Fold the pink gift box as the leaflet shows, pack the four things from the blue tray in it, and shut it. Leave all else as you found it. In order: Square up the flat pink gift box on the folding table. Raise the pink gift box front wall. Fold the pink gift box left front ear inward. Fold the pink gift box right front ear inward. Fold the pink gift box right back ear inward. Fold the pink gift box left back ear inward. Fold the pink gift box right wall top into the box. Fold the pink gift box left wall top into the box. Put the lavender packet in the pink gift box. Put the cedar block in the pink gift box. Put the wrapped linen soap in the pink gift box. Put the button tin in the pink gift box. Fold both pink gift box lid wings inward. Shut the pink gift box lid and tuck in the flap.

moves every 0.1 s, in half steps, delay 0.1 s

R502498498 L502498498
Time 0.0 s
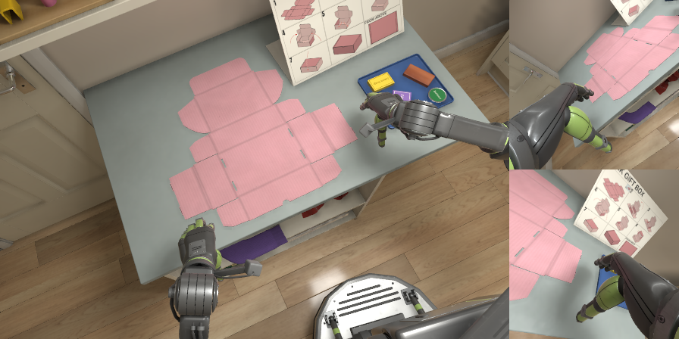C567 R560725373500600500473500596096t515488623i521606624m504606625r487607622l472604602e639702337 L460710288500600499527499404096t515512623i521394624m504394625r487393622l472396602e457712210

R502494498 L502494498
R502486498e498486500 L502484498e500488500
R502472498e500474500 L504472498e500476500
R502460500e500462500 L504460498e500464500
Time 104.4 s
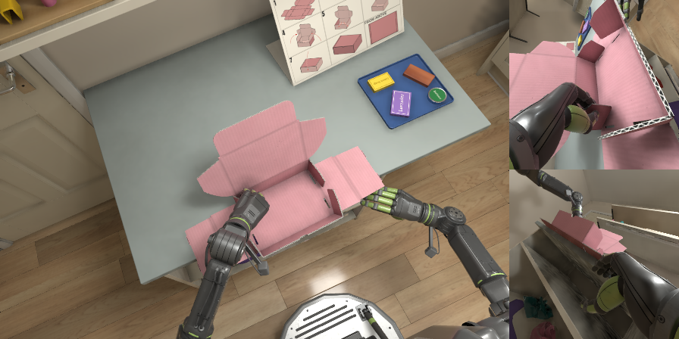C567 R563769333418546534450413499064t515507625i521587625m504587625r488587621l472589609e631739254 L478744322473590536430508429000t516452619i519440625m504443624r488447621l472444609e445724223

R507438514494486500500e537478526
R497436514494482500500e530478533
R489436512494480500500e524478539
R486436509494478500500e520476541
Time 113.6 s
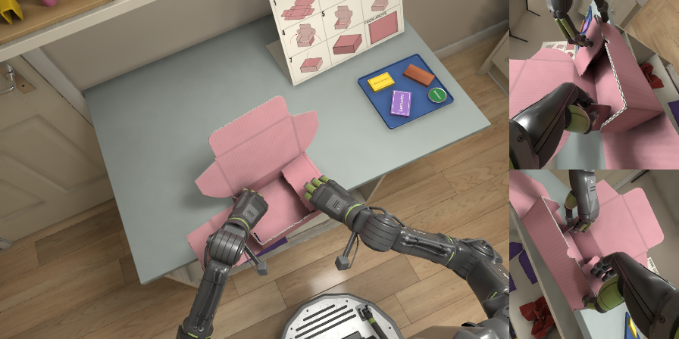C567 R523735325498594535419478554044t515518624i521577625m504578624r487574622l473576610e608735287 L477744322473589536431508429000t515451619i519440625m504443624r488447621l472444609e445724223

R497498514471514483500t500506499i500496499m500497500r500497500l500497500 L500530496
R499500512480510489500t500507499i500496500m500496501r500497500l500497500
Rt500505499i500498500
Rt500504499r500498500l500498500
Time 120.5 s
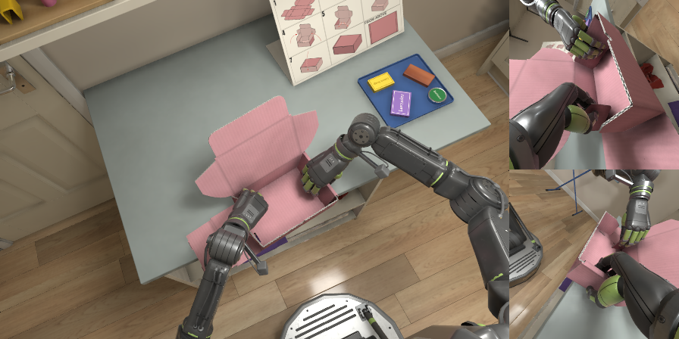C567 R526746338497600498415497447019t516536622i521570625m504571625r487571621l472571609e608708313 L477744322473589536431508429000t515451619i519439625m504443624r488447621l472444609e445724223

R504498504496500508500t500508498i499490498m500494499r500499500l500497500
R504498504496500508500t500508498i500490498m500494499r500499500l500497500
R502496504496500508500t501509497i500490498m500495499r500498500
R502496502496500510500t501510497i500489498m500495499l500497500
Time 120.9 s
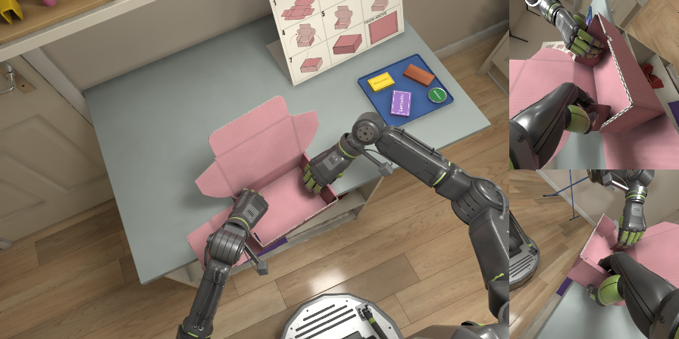C567 R527746338492600495416490447012t516540621i521567625m504567625r487570621l472567609e609709313 L477744322473589536431508429000t515451619i519439625m504443624r488447621l472444609e445724223

R502496500494500510500t501511496i500489498m500494499r500498500
R502496502493500512500t501513495i499488497r500498500
R504496502491500514500t501515494i499487496m500493498r500498500
R504496502491502514500t501516494i499486496m500493498r500498500l501498500
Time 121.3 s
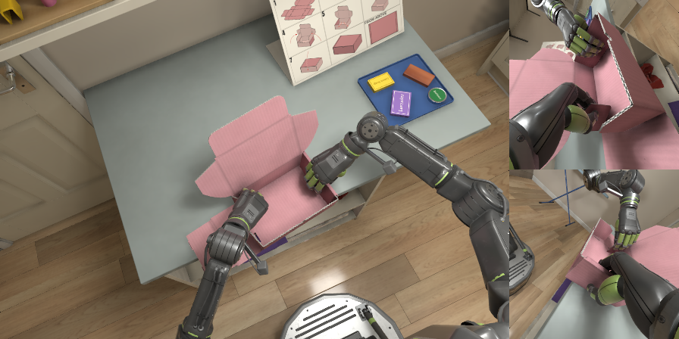C567 R527746338483598489417480448010t516540621i521565625m504566625r487568621l472566609e610711311 L477744322473589536431508429000t515451619i519439625m504443624r488447621l472444609e445724223

R504494502493502512500t502517493r500498500
R502494502496500508500t502518492i500485495m500492497r500497500l501497499
Rt502519491i500483494m500491496
Rt502520491m500490496r500496499
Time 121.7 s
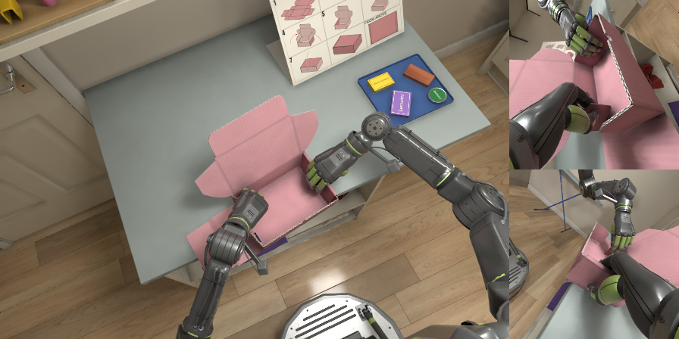C567 R527746338478597486418474449009t516541621i521565625m504565625r487567622l472567609e610712311 L477744322473589536431508429000t515451619i519439625m504443624r488447621l472444609e445724223

Rt502521490i499482494
R502494500500502504500t503522489
R504494502493502512500t503523488i499482493
R506492502489502518500t503524488i499481493m501490496l500497500
R504494502491502514500
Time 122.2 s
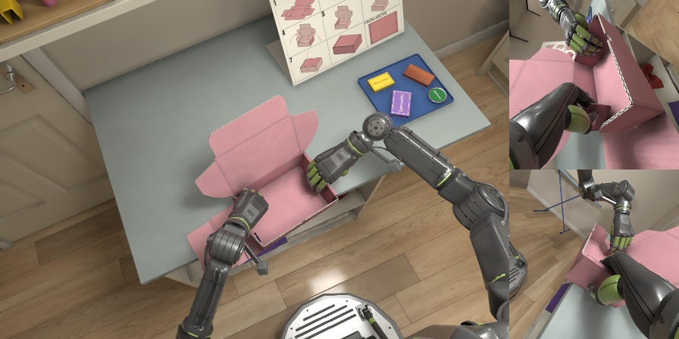C567 R527746338474595483420469449009t516541621i521564626m504565625r487566621l472568609e610714310 L477744322474589536431508429000t515451619i519439625m504443624r488447621l472444609e445724223

Rt503525487i499480492r501496499
Rt503527486m500490495
R502492502
Rt504528485i499479492m501489495r500496499
Rt504529484i499478491r500495499l500495499
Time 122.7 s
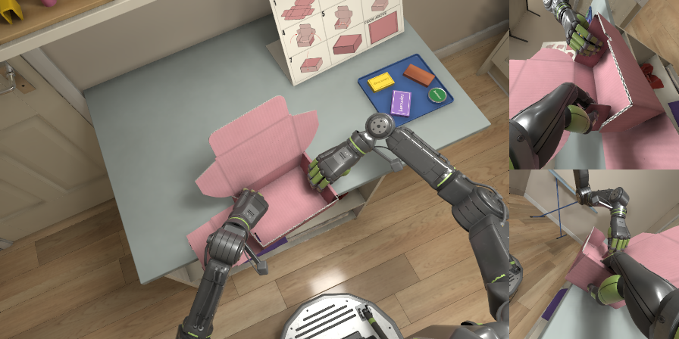C567 R527746338471594481421466450008t516541621i520564625m504565625r487566622l472568609e610714309 L477744322474589536430508429000t515451619i519439625m504443624r488447621l472444609e445724223

R502492502500502502500t503523489i500483494m500491497r500496499l500496499
R498494500504502494500t501508497i501494498m499497499r500499500l500499500
R496496500511504482500t500499500i500501500m499501500r500501500l500502500
R494500498515504477500t500497500i500503500m500503500r500504500l500504500
R492504496515502475500t500496500i500504500m500504500r500505500l500505500
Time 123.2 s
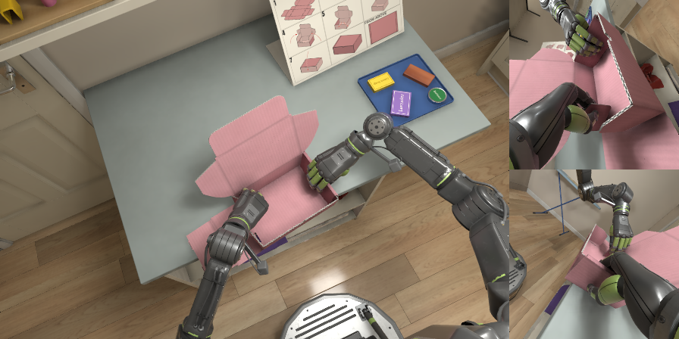C567 R527746338480597487418476449012t516539622i521566626m503566626r487567622l472569609e610712311 L477744322473589536430508429000t515451619i519439625m504443624r488447621l472444609e445724223

R490506496515500475500i500503500r500503500l500502500
R490506494517500473500r500499500
R492506494517500473500m500499499
R492506496515500475500t499493502i500498499m501498499r500494500l501494500
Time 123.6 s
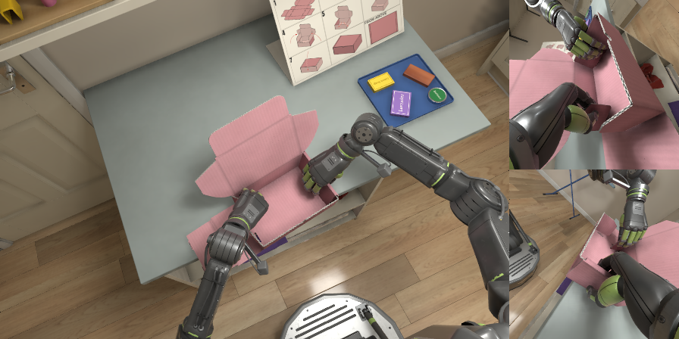C567 R526747338499600500415499447020t516535622i521570626m503570626r487569622l472572609e606708314 L477744322473589536430508429000t515451619i519439625m504443624r488447621l472444609e445724223

R496504498509500484500t501509498i500490497m501494498r500494500l501493500
Rt503526490i500482495m501490497r501494499e500490506
R504500502t505536481i499478492m500489496r501493498
Ri499482493r501494498
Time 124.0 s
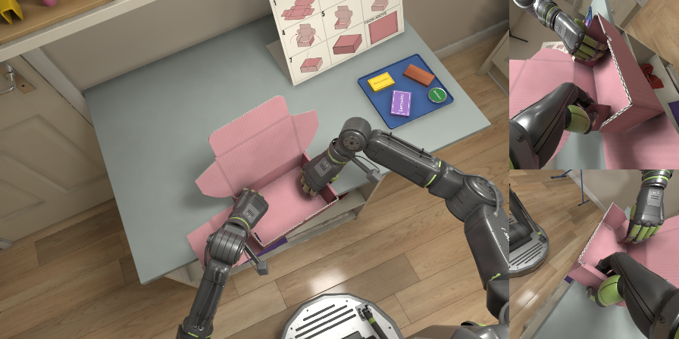C567 R526748338509599506415511448009t516538622i521562624m504563624r488563621l473565609e605706315 L477744322473589536430508429000t515451619i519439625m504443624r488447621l472444609e445724223

Rt504529483i499483493m500492497l500497500
R496496498t504529484i500482493r500496499
R498496498i500481493m501492498l499497500
R498496500498500502500t504530483m501491497l499497500
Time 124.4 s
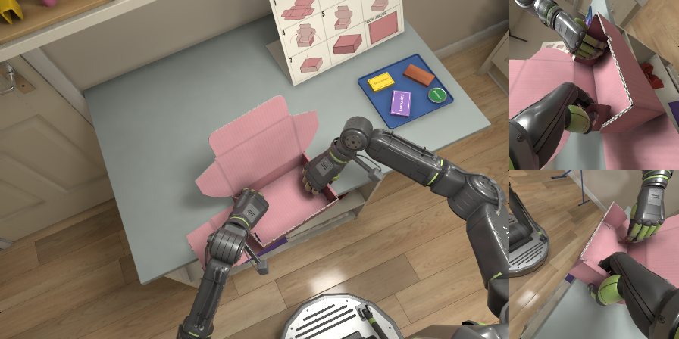C567 R527748338509599505416510448004t516542621i521560624m504561623r488561621l473563609e606706315 L477744322473589536431508428000t515451619i519439625m504443624r488447621l472444609e445724223

R500496500496500510500t504531483i499480492m500490497r500495498
R502496500491500516500
R502494502489500520500
R502494502489500520500t505531482i500479491l501497499
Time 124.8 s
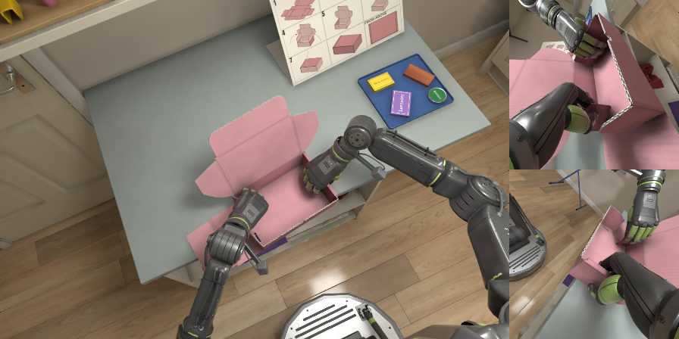C567 R527748338501600500415501447003t515542621i519560624m503561624r487561621l472561609e608708314 L477744322473589536431508429000t515451619i519439625m504443624r488447621l472444609e445724223

R502494502489502518500
R500492502491502514500
hold
Rm501490495
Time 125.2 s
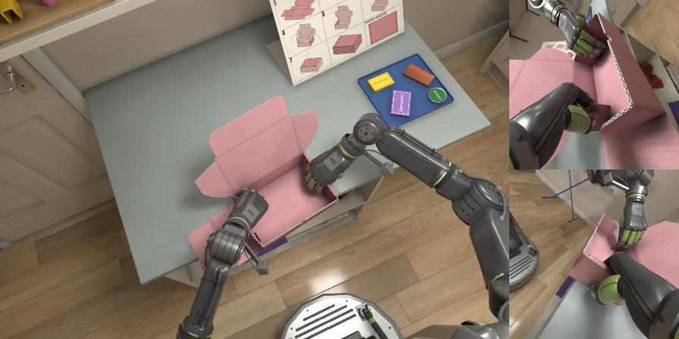C567 R527748338490599493416488447003t515542621i517560624m503560625r487561621l472561609e609710312 L477744322473589536431508429000t515451619i519439625m504443624r488447621l472444609e445724223

hold
hold
R498500500504502496500
R496504500509502488500t504530483i503479491l500496499
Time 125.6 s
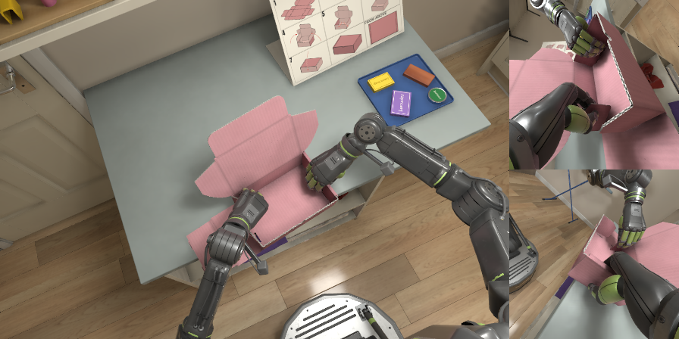C567 R527748338492599494416490447003t515542621i517560624m503560625r487561621l472561609e609710312 L477744322473589536431508429000t515451619i519439625m504443624r488447621l472444609e445724223

R496506498511502484500
R496512498511502484500
R496516498509502484500
R498518500509502484500t503524488i502483493m501492496r501497499
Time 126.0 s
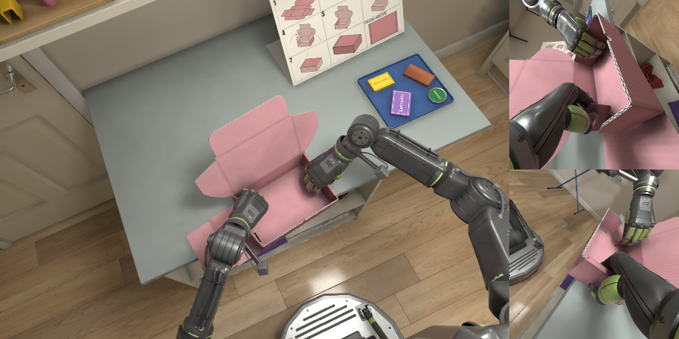C567 R527748338502600502415502447003t515541622i518559624m503560624r487560621l471560609e607708314 L477744322473589536431508429000t515451619i519439625m504443624r488447621l472444609e445724223

R498510500507502488500t501509496i501495498m500498499r500499500l500499500
R500502500t500499500i499502501m500501501r500502500l500502500
Rt500498500i499504501m500504501r500504500l500504500
R502498502t500497500i499505500m500505500r500506500l499507500
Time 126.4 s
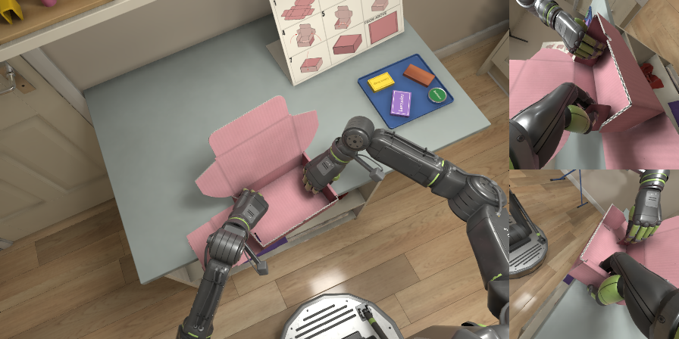C567 R526748338506600505415508447008t515539622i517562625m504562625r488562621l472561609e606707314 L477744322473589536430508429000t515451619i519439625m504443624r488447621l472444609e445724223

R500480500498500502500t499487501i501511500m500510500r500507501l500510500
R498456498496500504500t500486502i502511500m500507500r500506501l500509500
R498446498496500506500i503504501m500503501l501506500
R498444498496500506500i502499500
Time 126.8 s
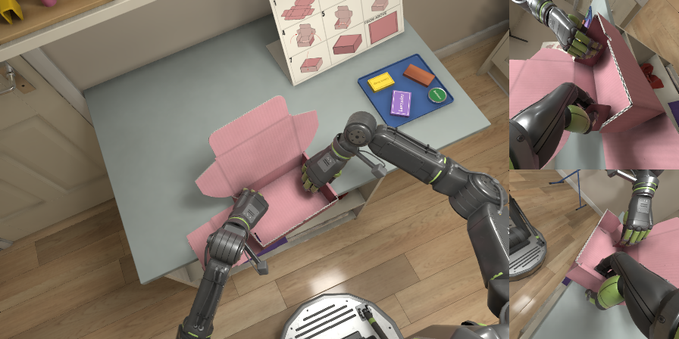C567 R526741338504600503415505447031t515525624i519573625m504570625r488570622l472572609e606705316 L477744322473589536430508429000t515451619i519439625m504443624r488447621l472444609e445724223

R496444498496500506500
R498448498498502506500t500493500i501505500m500506500r500506500l500506500
R504458498500512508500t500490501i501509501m500510500r500510500l501508500
R510472496500522510500t500492500i501507500l500507500
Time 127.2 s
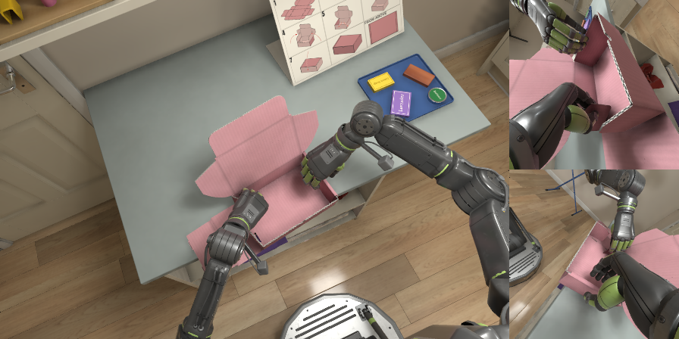C567 R526730337499600501413499450042t515519624i521576626m504576626r488576622l472578609e608702317 L477744322474589536430508429000t515451619i519439625m504443624r488447621l472444609e445724223

R514484495502530510500l500504500
R516492495504534510500i500501500
R516496495503536512500t500499500
R516496497503536512500
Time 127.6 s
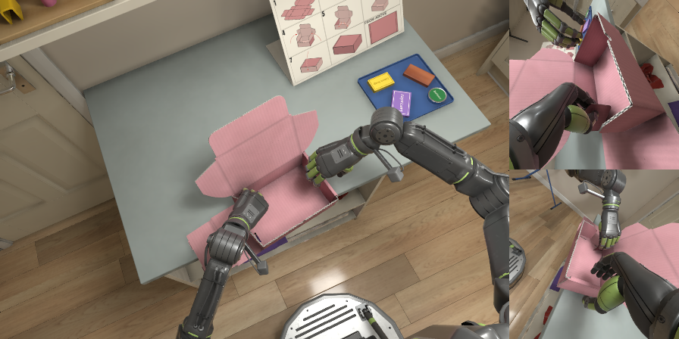C567 R529728336491600504404492473050t515515624i521579626m504580626r488580622l472582609e619705312 L477744322473589536431508429000t515451619i519439625m504443624r488447621l472444609e445724223

R516496495503536512500
R516496495503536512500e551502474
R514496495504536510500
R510496494504534508500
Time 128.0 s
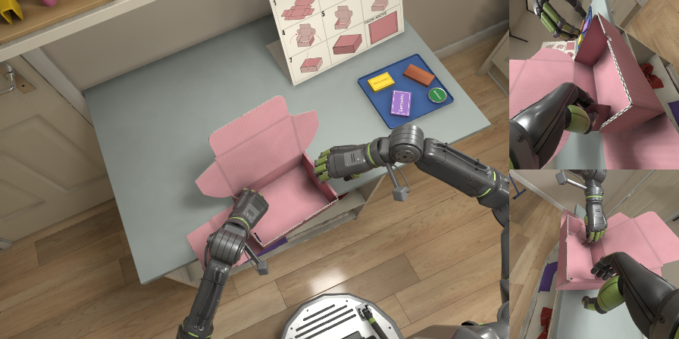C567 R532727336484598509401484500050t515514624i521579626m504580626r488580622l472582609e630706307 L477744322473589536431508429000t515451619i519439625m504443624r488447621l472444609e445723223

R506500492504536508500
R504500490504536506500
R500500490502538504500
R498502490502538504500
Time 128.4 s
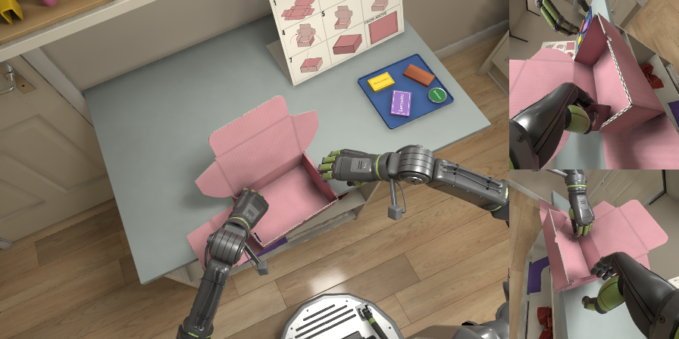C567 R534727334483597516406479526050t515514624i521579626m504580626r488580622l472582609e635708303 L477744322473589536431508429000t515451619i519439625m504443624r488447621l472444609e445724223

R496504490504536502500
R494502490504538502500
R492502490504538502500
R493502488502538502500
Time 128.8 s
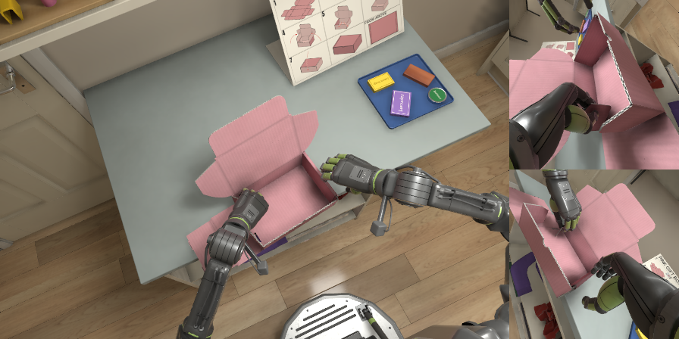C567 R533727332486596523417476550050t515514624i521579626m504580626r488580622l472582609e631715300 L477744322473589536431508429000t515451619i519439625m504443624r488447621l472444609e445723223

R493502488502538500500
R492504490504538500500
R492504490504536500500
R492504490502536500500
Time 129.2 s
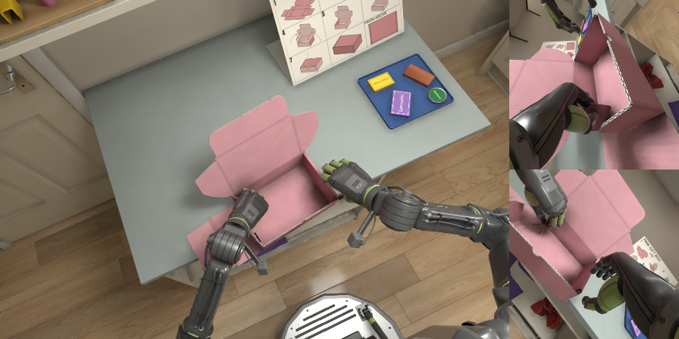C567 R532728330492596528435474571050t515514624i521579626m504580626r488580622l472582609e621722298 L477744322473589536430508429000t515451619i519439625m504443624r488447621l472444609e445724223

R492502490504538500500
R492504490504538500500
R492504490502538500500
R494502490502534500500
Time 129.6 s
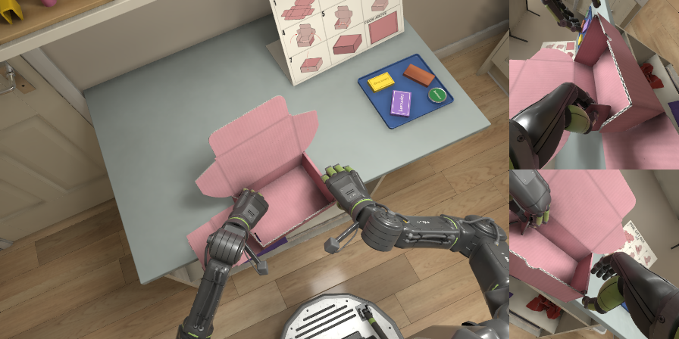C567 R531729327499595531458472586050t515514624i521579626m504580626r488580622l472582609e609728296 L477744322473589536430508429000t515451619i519439625m504443624r488447621l472444609e445724223

R496500494502522500500
hold
hold
hold
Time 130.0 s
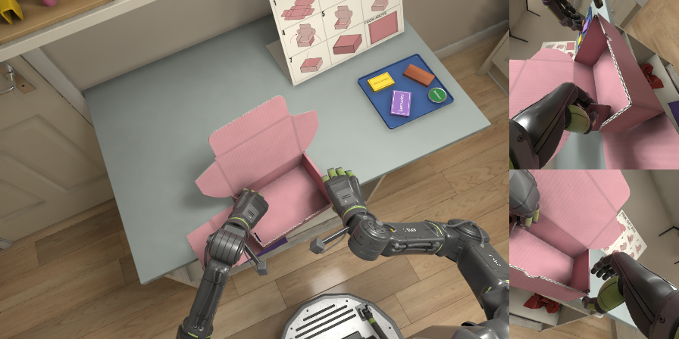C567 R531729327502595532466471590050t515514624i521579626m504580626r488580622l472582609e604729296 L477744322473589536430508429000t515451619i519439625m504443624r488447621l472444609e445724223

hold
R496506506 L498526494
R493512512 L498522494
R493512514
R493508514
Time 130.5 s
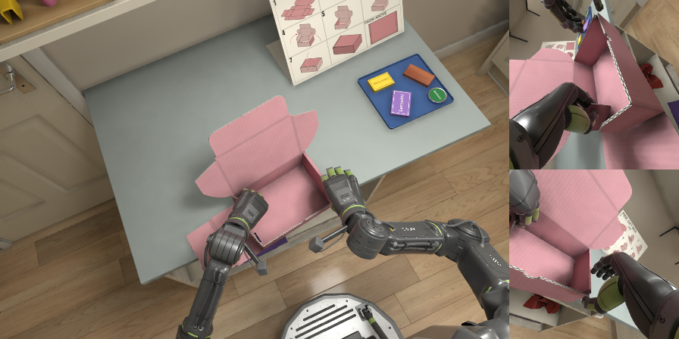C567 R530731328502595531466471590050t515514624i521579626m504580626r488580622l472582609e604729296 L477744322473590535430508429000t515451619i519439625m504443624r488447621l472444609e445723223

R496508508
R498510504t501503500
R500514502
R500516500
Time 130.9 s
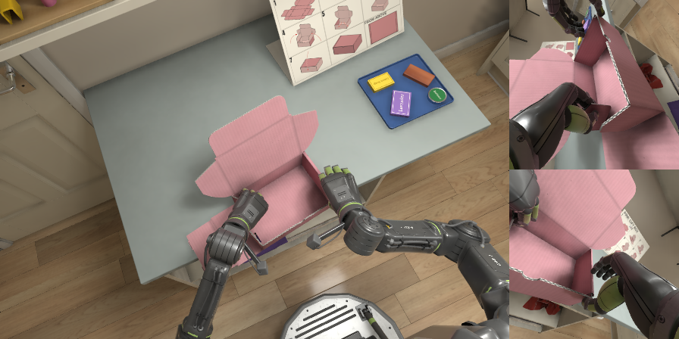C567 R529732329502595532466471589051t514513624i521579625m504580626r488580622l472582609e605730295 L477744322473590535430508429000t515451619i519439625m504443624r488447621l472444609e445723223

R502520502t501503500
R502526502
R502530504t501503500
R502534504
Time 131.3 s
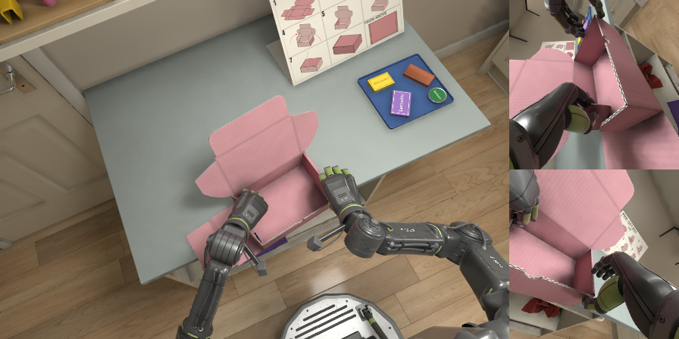C567 R529733329500594534467468589051t515514624i520581625m504580626r488580622l472582609e606730294 L477744322473590536430508429000t515451619i519440625m504443624r488446621l472444609e445723223

hold
Ri502498501
Rt501503501i502497501
Ri503496501
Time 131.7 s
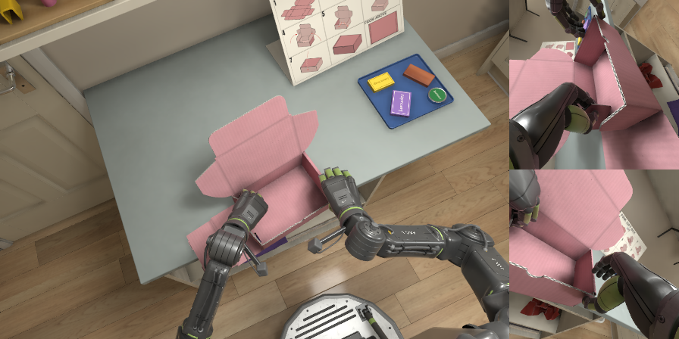C567 R529733329500593536467466588051t515514625i520581625m504580626r488580622l472582609e606730294 L477744321473590536430507429000t515451619i519440625m504443624r488446621l472444609e445723223

hold
R502534506
R502536506t501503499i503495501e506500500
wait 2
Ri503494501
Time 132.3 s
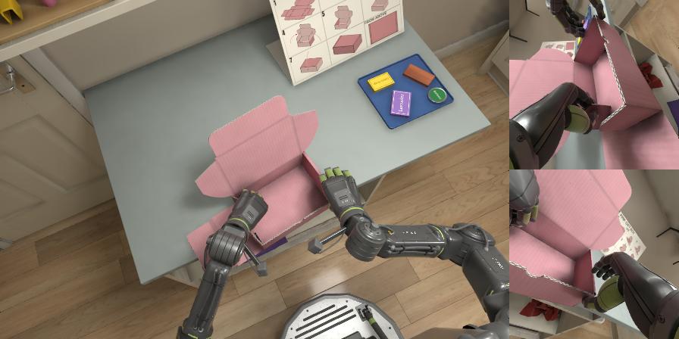C567 R529733329499593536467466588051t515514624i520581625m504580626r488580622l472582609e607730294 L477744321473590536430507429000t515451619i519440625m504443624r488446621l472444609e445723223

hold
Lt504480489i501518493m501507496
Rt501503500i503494502 L500516500t501493497i501506498m500503499r500501499
L500510500t500501500i500499500m500499500r500499500l500499500
Ri503493501 L502504500t500503500i499497500m500497500r500497500l500496500
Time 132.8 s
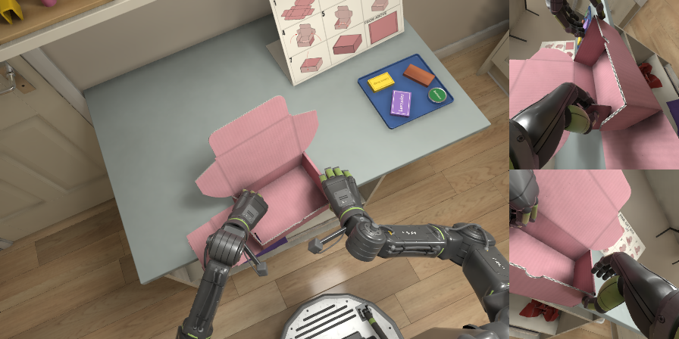C567 R529733329499593536468465588051t515514624i521580626m504580626r488580622l472582609e607730294 L477744321473590535431507428000t515453619i520438625m503442625r488445621l472444610e445723224

L502496502t500500499i499500500m500499500r500499500l500499500
L502484502t500501500i499498500m500498500r500498500l500497500
Ri503494500 L502476500t500513502i500491500m500491500r500487500l500488500
L500474498t500532504i501480500m500481500r500480500l501481501
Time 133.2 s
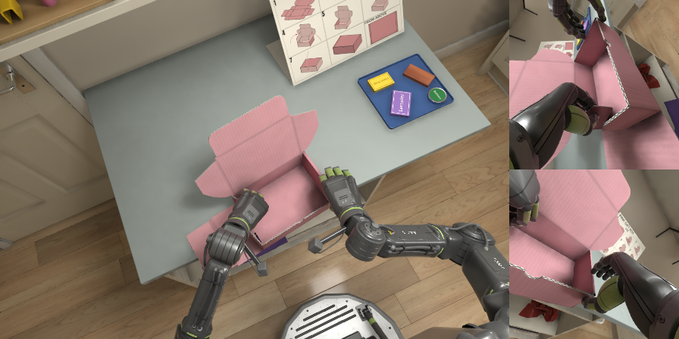C567 R529733329499593537468465588051t515513625i521579626m504580626r488580622l472582609e607730294 L478741320473590533430506428007t515458620i518434625m504437625r488440621l472438610e444722225

L502470498498500500500t500516504i502496500m500495501r500492500l500492500
Ri503494500 L512454503496498496500t500517502i502491500m500489500r500488500l500488499
Rt501504499 L522442511492494490500t500515501i501490500m500487500r500486500l500484499
L523444517487490481500r500486500
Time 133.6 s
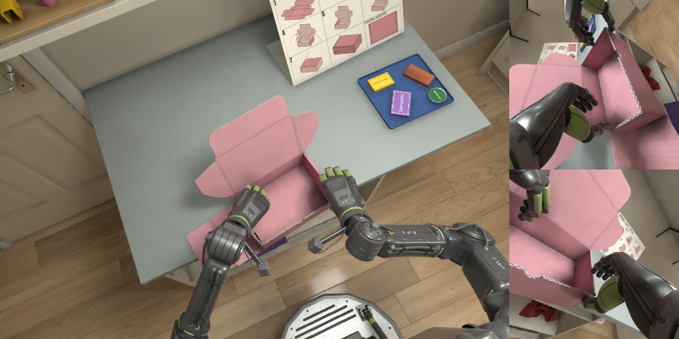C567 R529733329499593536468465588051t515514624i521580625m504580626r488580622l472582609e607730294 L480731320476592531432506427050t515485624i521419626m504420625r488420622l472417610e444719230

Rt501505499 L523456519483486475500l500494499
R500538504 L523468519483484473500
Rt500505500 L523478521483484471500l500499500
L529494523481484471500l499496499
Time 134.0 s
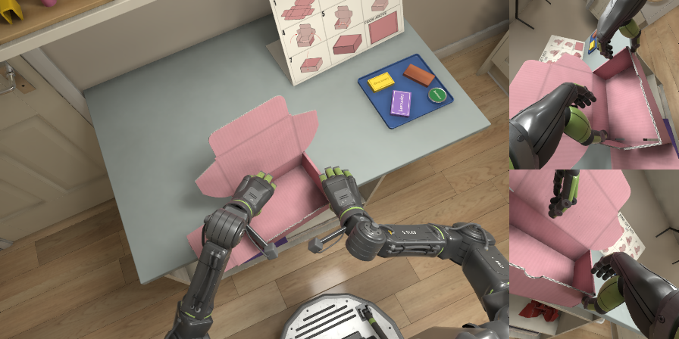C567 R529733329499593537468465588051t515514624i521580625m504580626r488580622l472582609e607730294 L486723323492598517442509419064t515492624i521414625m503414625r488413621l473414610e447717239

L535510526481484473500l499496499
Ri503493500 L545534526483484473500l500499500
L551554528483486473500
Rt500505500 L557570529483486473500
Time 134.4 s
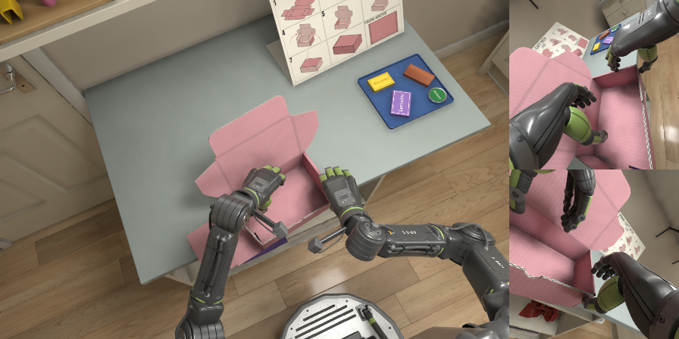C567 R529733329499593537468465588051t515514624i521580625m504580626r488580622l472582609e607730294 L497729327511599504454509412064t515493624i521414625m503414625r488413621l473411609e455720244

L559576529485486475500
Ri502493501 L561582529485486477500e536522502
L555576527487488477500e516506505
L535548522493492486500e506498506
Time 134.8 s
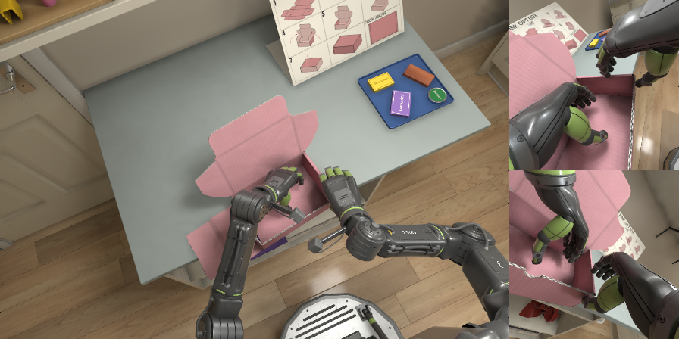C567 R529733329499593536468465588050t515514624i521580625m504580626r488580622l472582609e607730294 L511746332528596495464506407064t515493624i521414625m504414625r488413621l473411609e463724245

L517520515e504498506
L509506512
Ri502492501 L508504510
L506502510
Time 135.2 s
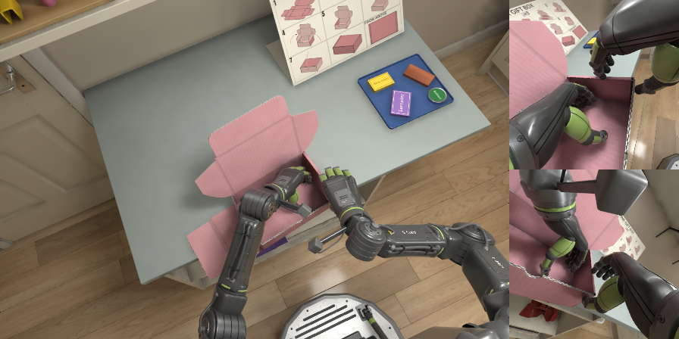C567 R529733329499593536468465588050t515514624i521580625m504580626r488580622l472582609e607730294 L514748334531595494466506406064t515493624i521414625m504414625r488413621l473411609e464724247

L506502508
L504502508
L504502508
hold
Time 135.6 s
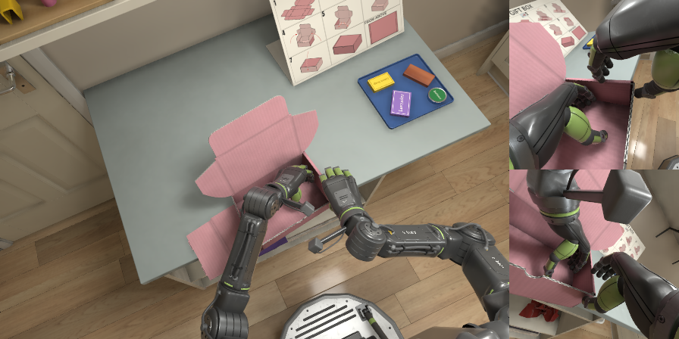C567 R529733329499593537468465588050t515515624i521580626m504580626r488580622l472582609e607730294 L515748335530595495466506406064t515493624i521414626m504414625r488413621l473411609e465724248

L500502504
Li501499500
hold
L500502504498500500500
Ri502492500
Rt500504500
Ri502491500 L504502508
L508502508i501498499
